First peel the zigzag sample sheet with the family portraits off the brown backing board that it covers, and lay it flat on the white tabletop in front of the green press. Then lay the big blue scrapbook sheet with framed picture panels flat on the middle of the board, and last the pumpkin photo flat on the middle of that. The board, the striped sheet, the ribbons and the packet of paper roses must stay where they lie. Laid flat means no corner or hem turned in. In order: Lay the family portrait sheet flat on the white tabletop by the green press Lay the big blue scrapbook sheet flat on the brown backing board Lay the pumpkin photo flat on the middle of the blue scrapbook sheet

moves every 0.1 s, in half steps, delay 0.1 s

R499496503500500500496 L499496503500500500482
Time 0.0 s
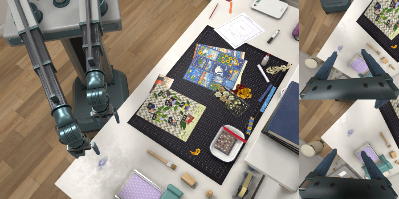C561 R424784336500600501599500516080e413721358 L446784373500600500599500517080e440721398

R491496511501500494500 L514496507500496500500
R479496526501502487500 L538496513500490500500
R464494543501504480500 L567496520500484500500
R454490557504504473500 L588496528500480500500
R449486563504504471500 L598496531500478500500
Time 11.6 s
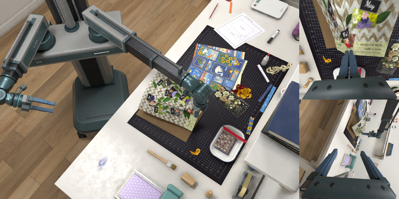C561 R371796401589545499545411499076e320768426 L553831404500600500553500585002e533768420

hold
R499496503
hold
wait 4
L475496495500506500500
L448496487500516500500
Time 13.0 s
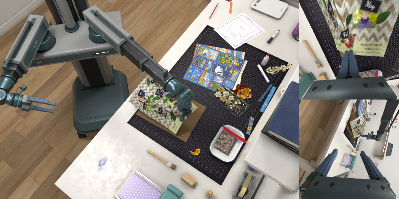C561 R371797401589545499545411499076e320768426 L533831398500600500569500572002e515768416

L401496470501530502500
L401496470498530501500
L401496470498530501500
L403496471500530500500
L401496468500532500500
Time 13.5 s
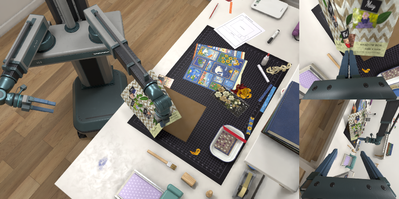C561 R371797401589545499545411499076e320768426 L505831389500600500587500549002e493768411

L405496465500530500500
L405496463499530503500
L406498460499530503500
L404498458500532500500
L408498456500532500500
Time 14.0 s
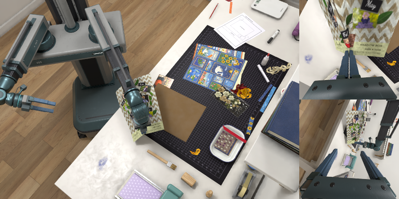C561 R371797401589545499545411499076e320768426 L480831379500600501597500523002e472768403

L412498451498530501500
L414498447498530501500
L414498444500530500500
L415498441500530500500
L418498439499530503500
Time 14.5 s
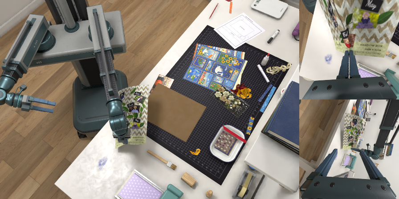C561 R371797401589545499545411499076e320768426 L457831365501600501600499495002e452768391

L420498438499530503500
L421498435500530500500
L423498436500528500500
L424498433498528501500
L424498433498528501500
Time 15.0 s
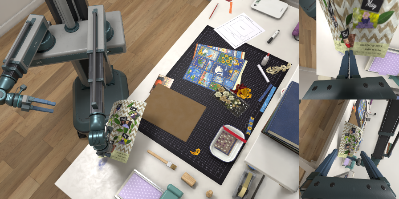C561 R371797401589545499545411499076e320768426 L437831348500600501595500469002e435768374

L425498435498530501500
L425498432500530500500
L427498434500528500500
L441498448500522500500
L459496465498516501500
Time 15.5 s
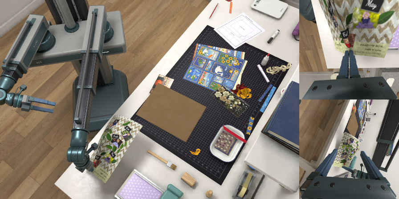C561 R371797401589545499545411499076e320768426 L417831330501600501584500446002e418768357

L482496483498508501500
L495496496
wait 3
L501498502
R501506502e500508500 L501506502e499508498
R501520502e500524500 L501520502e499524498
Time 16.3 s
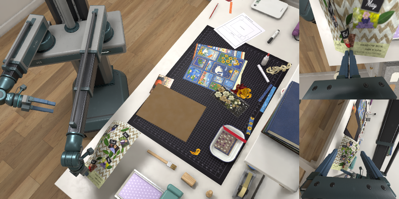C561 R371797401589545499545411499076e320768426 L414831327500600500581500442002e413768352

R501536502e500538500 L501536502e499538498
R499548503e501544502 L500548500e499544498
R499558503e503548501 L501558502e499548498
R499556503e503546501 L499556503e499546498
R501550502e502546499 L499556503e500546500
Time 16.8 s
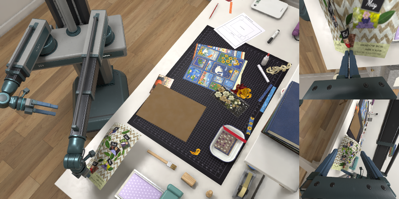C561 R371807401589546499546411499076e320777426 L414840326500600500581500442002e413777352

R501548502e500546500 L498556501e499546498
R501548502e500546500 L501556502e499546498
R499546503e500546500 L501552502e500546500
R499536503e497546499 L501544502e500546500
R501522502e497532499 L500528500e499532498
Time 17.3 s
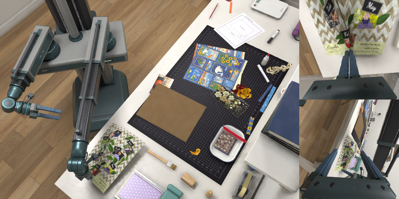C561 R371819401588547499547412499076e321790426 L414853327500600500581500442002e413790352

hold
hold
L501496502
hold
hold
hold
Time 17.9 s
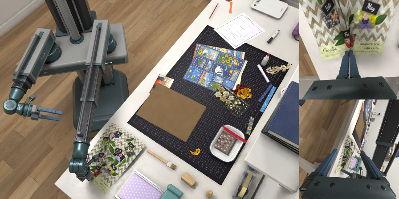C561 R371822401589545499545411499076e320794426 L414857327500600500581500442002e413794352

R499498503
R499502503 L499502503
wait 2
L500500500
R502500499
hold
R500500500
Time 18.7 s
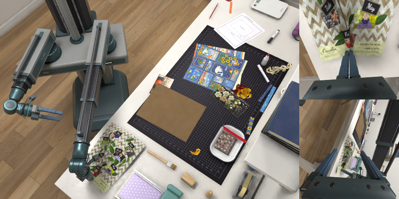C561 R371823401589545499545411500076e320794426 L414857327500600500581500442002e413794352

hold
L500500500500500500540
L500500500500500500540
L500500500500500500540
L500500500500500500540
L503500501500500500540
L504500499498500501539
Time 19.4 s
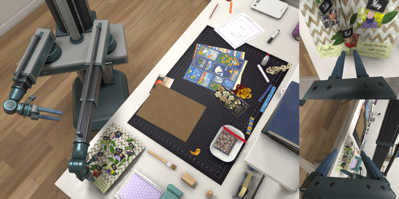C561 R371823401589545499545411500076e320794426 L413857327501600501581500442033e413794352

hold
hold
L503500498
hold
hold
